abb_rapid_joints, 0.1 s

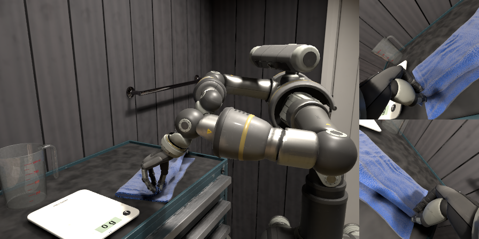R joints 123 -10 -94 93 -116 93 -76, 545 208 1002, 0 0 -100, 100 -1 0, 1, tips 11 30 105, 16 44 106, 3 44 106, -11 38 103, -23 40 92. L joints -43 82 73 108 83 -62 11, 551 489 1000, 0 0 -100, -100 1 0, 0, tips 11 -30 106, 15 -44 106, 2 -43 106, -10 -39 102, -23 -40 92. Torso joints 175. Camera 308 1177 1353, 24 -94 -23, -97 -24 -2
T_ROB_R: MoveAbsJ [123.2,-9.8,-93.7,92.9,-116.0,92.7,-76.3], vmax, fine, tool0;
T_ROB_R: g_MoveTo 1.3;
T_ROB_R: Set_thumb [11.2,29.8,105.5];
T_ROB_R: Set_index [16.2,43.9,105.9];
T_ROB_R: Set_middle [3.1,43.7,105.9];
T_ROB_R: Set_ring [-10.5,38.2,102.6];
T_ROB_R: Set_little [-22.9,40.2,92.0];
T_ROB_L: MoveAbsJ [-42.7,81.6,73.4,108.4,82.6,-62.0,10.9], vmax, fine, tool0;
T_ROB_L: g_MoveTo 0.5;
T_ROB_L: Set_thumb [11.0,-30.4,105.6];
T_ROB_L: Set_index [14.6,-44.4,105.9];
T_ROB_L: Set_middle [2.3,-42.6,105.6];
T_ROB_L: Set_ring [-10.5,-38.7,102.5];
T_ROB_L: Set_little [-23.1,-40.2,92.0];
Set_torso [175.3];

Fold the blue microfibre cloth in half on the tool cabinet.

T_ROB_R: MoveAbsJ [120.9,-9.7,-94.2,94.1,-117.9,93.3,-75.3], vmax, fine, tool0;
T_ROB_R: g_MoveTo 0.0;
T_ROB_R: Set_thumb [14.6,49.7,98.6];
T_ROB_R: Set_index [16.2,31.7,101.7];
T_ROB_R: Set_middle [3.7,37.4,102.7];
T_ROB_R: Set_ring [-10.5,38.9,102.5];
T_ROB_R: Set_little [-22.7,40.5,92.0];
T_ROB_L: MoveAbsJ [-45.6,80.8,73.8,108.9,82.1,-59.8,10.8], vmax, fine, tool0;
T_ROB_L: g_MoveTo 0.0;
T_ROB_L: Set_thumb [14.4,-51.0,97.6];
T_ROB_L: Set_index [16.1,-31.2,100.9];
T_ROB_L: Set_middle [3.4,-37.0,102.7];
T_ROB_L: Set_ring [-10.5,-39.3,102.4];
T_ROB_L: Set_little [-23.2,-40.8,91.9];
Set_torso [176.3];
